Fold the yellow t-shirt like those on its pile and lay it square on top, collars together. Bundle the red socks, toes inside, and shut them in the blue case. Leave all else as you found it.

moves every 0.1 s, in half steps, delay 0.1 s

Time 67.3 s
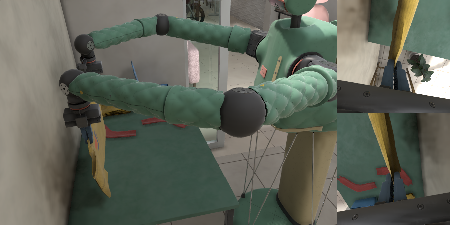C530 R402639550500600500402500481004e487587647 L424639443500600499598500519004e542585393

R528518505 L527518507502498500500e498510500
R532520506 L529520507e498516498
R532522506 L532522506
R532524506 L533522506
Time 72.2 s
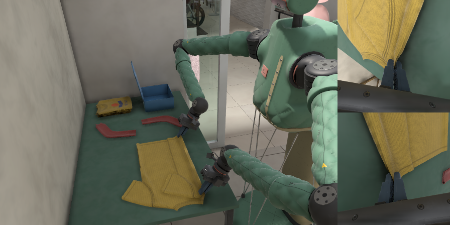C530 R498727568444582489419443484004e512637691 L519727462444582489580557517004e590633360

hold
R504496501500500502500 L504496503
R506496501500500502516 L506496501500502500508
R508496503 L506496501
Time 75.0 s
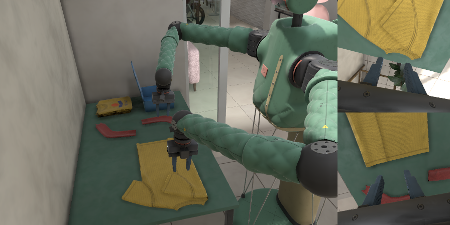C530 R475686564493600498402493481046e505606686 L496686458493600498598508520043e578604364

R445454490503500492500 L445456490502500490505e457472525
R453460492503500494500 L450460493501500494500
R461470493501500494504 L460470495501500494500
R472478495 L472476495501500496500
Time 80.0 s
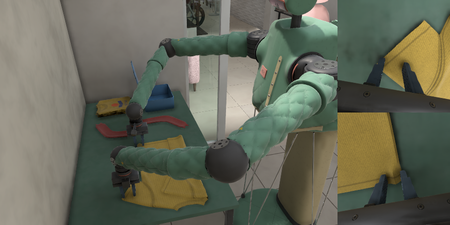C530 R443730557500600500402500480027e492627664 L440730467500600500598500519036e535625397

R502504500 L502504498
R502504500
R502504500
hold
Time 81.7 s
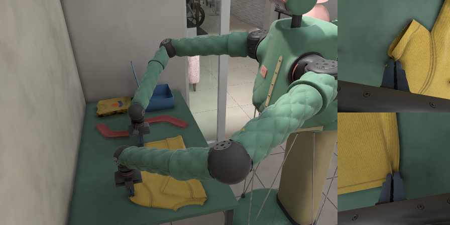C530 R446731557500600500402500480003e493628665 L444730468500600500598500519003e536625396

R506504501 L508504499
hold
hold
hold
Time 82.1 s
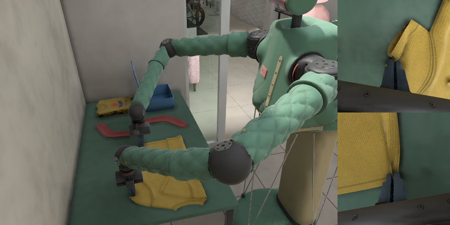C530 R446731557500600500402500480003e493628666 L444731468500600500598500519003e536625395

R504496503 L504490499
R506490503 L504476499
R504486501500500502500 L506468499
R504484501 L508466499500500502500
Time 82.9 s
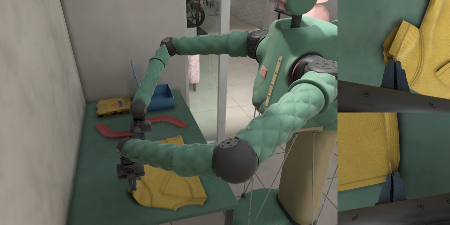C530 R447726558497600499402497480003e494626668 L447720468497600499598503519003e540619391

R510486502499500508500 L526462504499500506500
R512486502498500510500 L532464506499500508500
R514486502498500510500 L535466506498500510500
R514484502498500510500 L539466507498500512500
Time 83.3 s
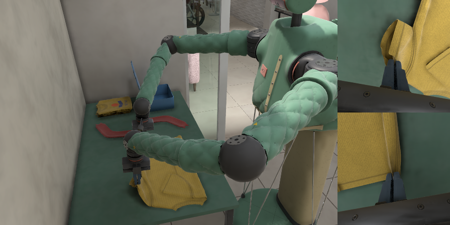C530 R450723559489599498403489480003e496624671 L455711470490599498598511519003e544615387

R518486501498500512500 L543468510498500512500
R518488503498500514500 L549472509498500514500e517488483
R520490503498500514500 L551476509498500514500e520492481
R522492504497500516500 L553480509498500514500e522498481
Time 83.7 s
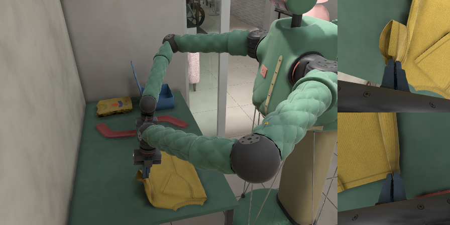C530 R453722559480598496404480481003e498624675 L464706472480598496596520519003e550611381

R520492503497500516500e505502507 L557484510498500514500e521500485
R521494506497500516500e505502507 L559490510497500516500e517504483
R522494504497500516500 L557492512497500516500
R522498504497500516500 L559500510497500516500
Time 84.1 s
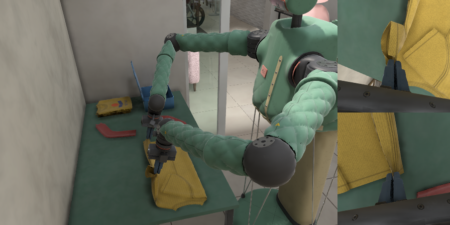C530 R457721560468595494407468481003e501624679 L476704474469595494593532519003e557611376

R520498503497500516500 L557504510497500516500
R520500503497500516500 L555508510498500514500
R520502503496500513500 L553512511498500514500
R520502503496500513500 L549514511498500514500e504520499
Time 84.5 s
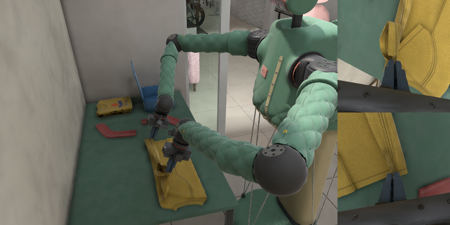C530 R461721561458590491412457482003e503627682 L488706477458590492589543518003e561615373

R518504503498500514500 L545518508496500511500
R516504503498500512500 L541522507496500511500
R514504502498500510500 L537524507498500510500
R512504502498500510500 L533526506498500510500
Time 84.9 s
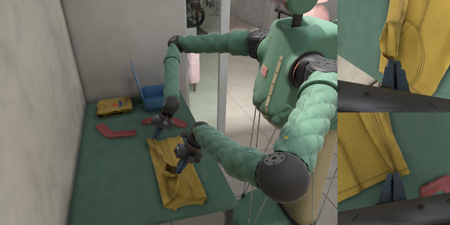C530 R465722562450586490416449483003e505630684 L497711478450586490585551517003e563620372

R510506500499500508500 L528526505499500508500
R510506500499500508500 L524528504499500506500
R508506501 L518526503499500506500
R506506503499500504500 L516524503499500506500e493516507
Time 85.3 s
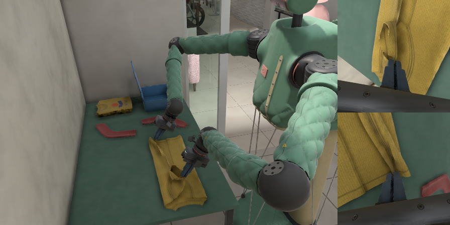C530 R466724562445583489419444484003e506632685 L502718479445583489581556516003e563627372

R504504501499500504500 L512522502e493514507
R504504501 L508522501
R502502498500500502500 L504520501
R502502498 L504516501500500502500
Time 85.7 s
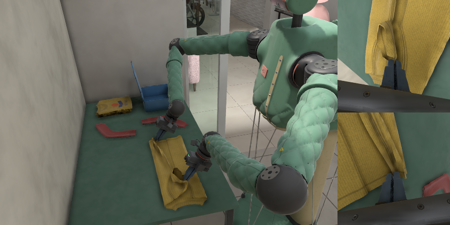C530 R467726562444582489420442484003e506634685 L503723480444582489581557516003e563630373

hold
hold
hold
hold
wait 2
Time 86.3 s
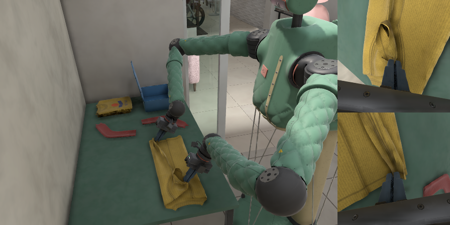C530 R467726562444582489420443484003e506634685 L503724480444582489580557516003e563631373

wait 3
R502496500500500500506 L502498500500500500506
R504496501500500500512 L504498501500500500512
R506496501e493494493 L506496501
R506496501500500500513e493494493 L506496501500500500507
R506494501 L508494501
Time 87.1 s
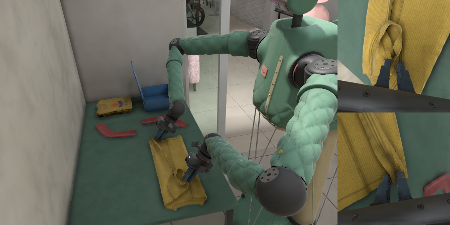C530 R467726562444582488420443484022e506633685 L504724480444582489581557516022e563631373

R510494502 L510494502
R512492502500502498500 L512492502500500498500
R514490502501500496500 L514490502501500496500
R518484501501500492500 L518486503501500492500
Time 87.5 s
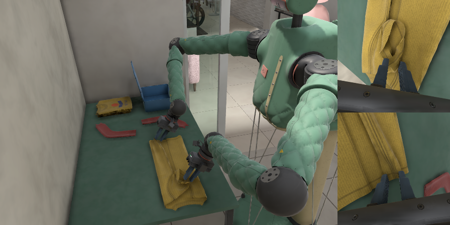C530 R469724562445583489419444484022e507632686 L506722480445583489581556516022e563630373

R520482501502500488503 L520482503502500488503
R518480503504500487500 L518480503502500488500
R514478502504500487506 L514478502502500486504e494474501
R512472502502500486500 L508474499503500484500e496468497
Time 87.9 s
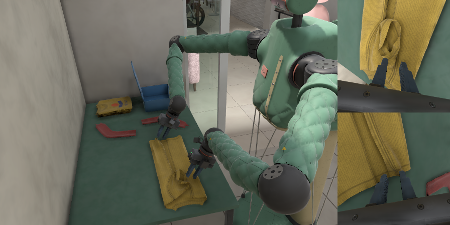C530 R473720563453588491414452483028e506629686 L510718481454588491586547517027e564626372

R510466502503500484503 L503470496503500484503e501468494
R506458501503500482500 L502462490503500484500e505462493
R506454501503500482503 L500456486503500482504
R506448501503500480500 L501452484503500480500
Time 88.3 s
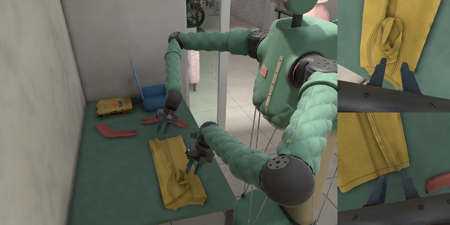C530 R474712563465593493408464482034e506622687 L510711479465593493592536518034e565618370

R506444501504500478503 L501450482504500478503
R504442501505500481500e490464490 L500448480505500481500
R504442501505500481503e490466490 L500446478505500481503
R506442499503500482500e492470490 L501446474503500482500
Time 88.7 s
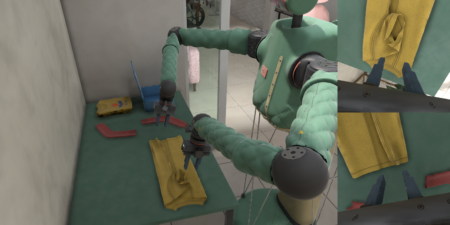C530 R475699564481598497404481481040e505614686 L509698474481598497596519519040e571610367

R508446499503500484503 L498448475502500486500
R512446500502500486500 L497448471502500486500
R516444499502500488500 L494448466502500486505e520472491
R517442495502500488500 L489444459502500488500
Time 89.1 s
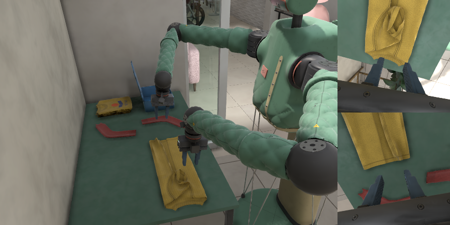C530 R477688563490599498402490481043e505608686 L508689468491600498598510519045e577603364

R522442492502500488505 L486440453502500490500
R522444490504500490500 L484442453502500490500
R520450489503500492500 L487450459500500490505
R518462491501500492500e489482482 L487462467
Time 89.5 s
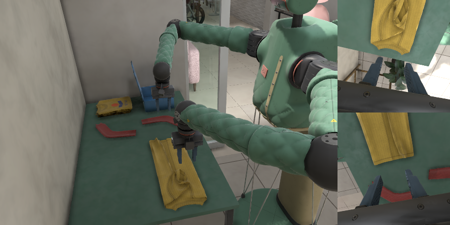C530 R481677561498600500402498481048e504604685 L505677458498600500598502519050e583598361

R511474496 L492476478501500496500
R506486499 L498486489
R504494501500500500503
hold
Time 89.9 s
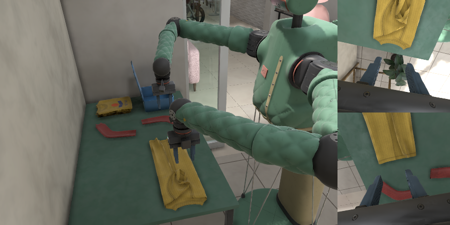C530 R483673560500600500402500481048e504601684 L504674455500600500598500519050e585598361

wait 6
R502498502 L502496502
hold
R502498502
L502498502
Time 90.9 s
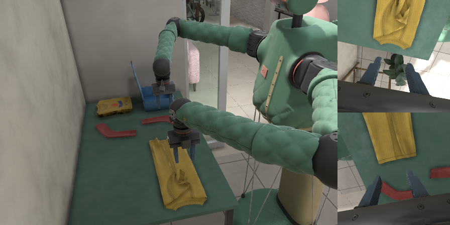C530 R483674561500600500402500481051e504601684 L503674455500600500598500519050e585598361

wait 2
L502498502
L501500504498504502500
L497506508498508502500e478496510
L494510509498510502497
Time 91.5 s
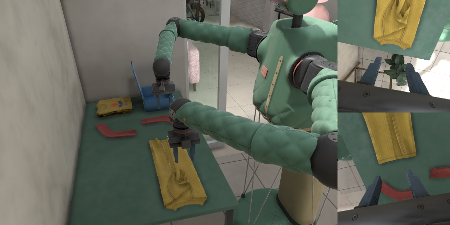C530 R483674560500600500402500481051e504601684 L503675456499600499599501516050e584597361

R502498502 L494512511495514503500
L492514513495518503500
L489518516493520505500
L487520516493522505500
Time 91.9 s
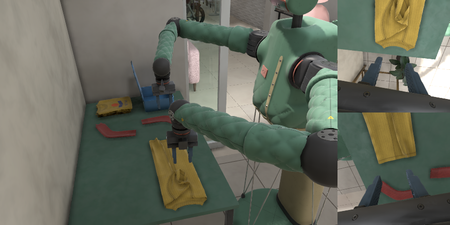C530 R483674561500600500402500481051e504602684 L501679458497600495600503503047e579598364

L485522518493526505500
L484526520493528507500
L484528520493530507500
L484530522491532506497e457506523
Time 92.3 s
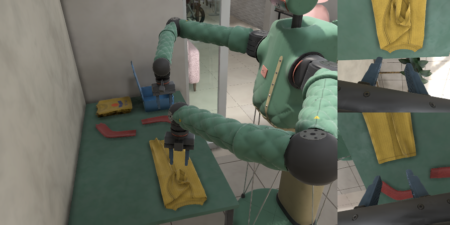C530 R483674561500600500402500481051e504602684 L497685462491599491598507482047e572599367

L482532521490534508500e457504525
L482532521490534508500
L484532522489534506500
L482534523488534508500
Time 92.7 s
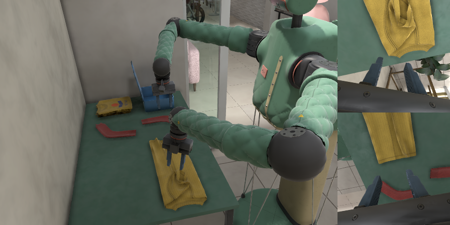C530 R483674561500600500402500481051e504601684 L492693467483598487589509456044e564600371

L482534521490534508500
L484534522490534508500
L484534522490532508500
L484536520491532506497
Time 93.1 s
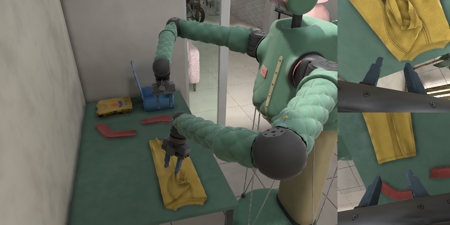C530 R483674561500600500402500481051e504601684 L488701472474595485575510434044e557603376

L487534518491530506497e467510525
L487532518490528508500
L487530516491526506500
L491530515493522507500
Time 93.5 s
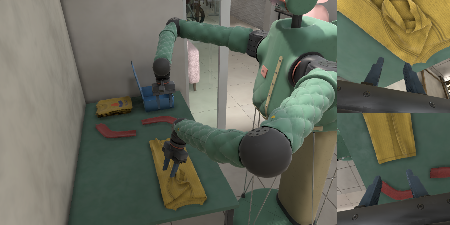C530 R483674561500600500402500481051e504601684 L484710476465592484556507418041e552605380

L492528513493520507500
L494528509493518505500
L497526508493514505500
L499522506495512505500
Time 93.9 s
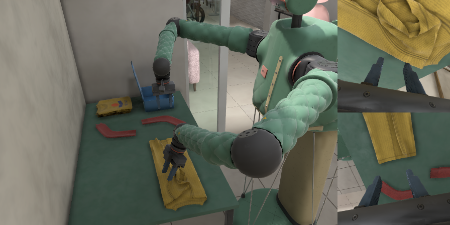C530 R483674561500600500402500481051e504601684 L483716478460590484546505411041e548609383

L501520504495510505500
L505522505495508505500
L510522504495506505500
L511522504495506505500
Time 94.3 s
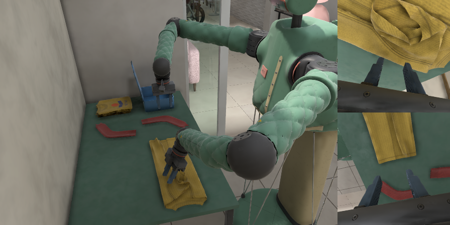C530 R483674561500600500402500481051e504601684 L483721479456588484540503408041e546612384

L511520504495506505500
L514516502495504503500
L516512503496502501500
L515508505498502502500
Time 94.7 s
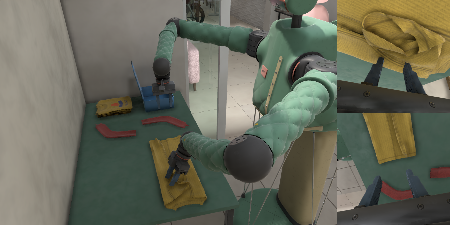C530 R482674561500600500402500481051e504601684 L486725480453586482537501407041e545615386

L517504505500502502497e492506509
L521500506500500500509
L525498508
L529498511500500500490
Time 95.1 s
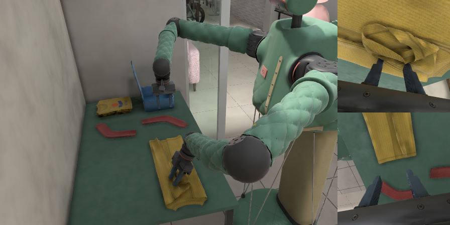C530 R483674561500600500402500481051e504602684 L490726482453586482536501407040e544616386

L530498511
L534498512
L536498512
L538500515500500500510
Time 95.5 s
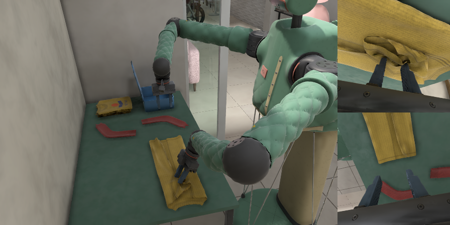C530 R483674561500600500402500481051e504602684 L497726484453586482536501407031e544617387

L538500515
L536498512
L536498512
L534498512e492508509
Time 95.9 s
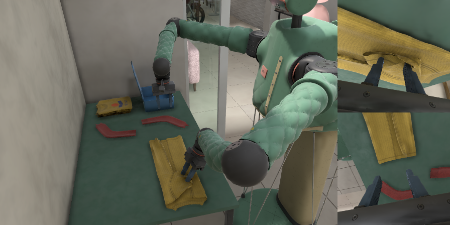C530 R483674561500600500402500481051e504602684 L505726488453586482536500407041e544620387

L534498512e493506507
L531500509e492506509
L527500507e495508507
L521498506
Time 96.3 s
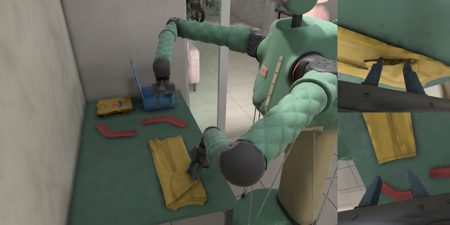C530 R482674561500600500402500481051e504601684 L511726490453586482536500407041e542621389

L515498505
L510496502
L506492499500500498500
L503486496503502494500
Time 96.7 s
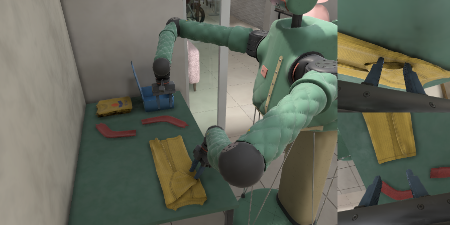C530 R482674561500600500402500481051e504601684 L513726491453587482536500407041e542622389

L503476494504502489500
L503466492505504485500
L503460492507506483500
L504456490507506481500
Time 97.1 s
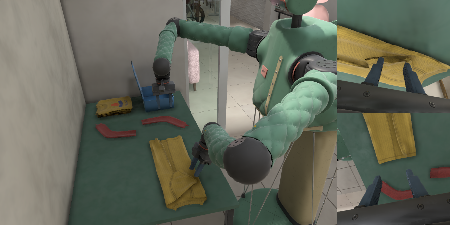C530 R483674561500600500402500481051e504601684 L513720490462592487533500406041e546614385

L504452490508504479500
L504454490508504479500
L503458492507506481500
L503464494507504483500
